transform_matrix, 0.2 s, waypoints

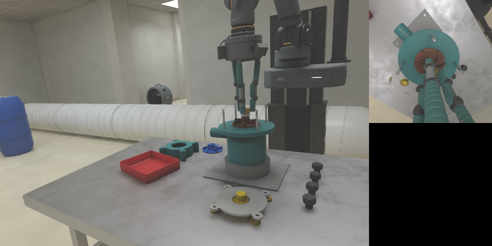R 520 -48 964, -1 -1 -100, -100 -2 1, 28. Camera 1204 192 1104, -81 -54 -23, -54 84 -9
matrix: 0.018 -1.000 -0.005 0.520 -1.000 -0.018 -0.007 -0.048 0.007 0.005 -1.000 0.964; gripper: 0.028

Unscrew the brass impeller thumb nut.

matrix: 0.508 -0.861 -0.007 0.520 -0.861 -0.508 0.002 -0.048 -0.006 0.005 -1.000 0.964; gripper: 0.018
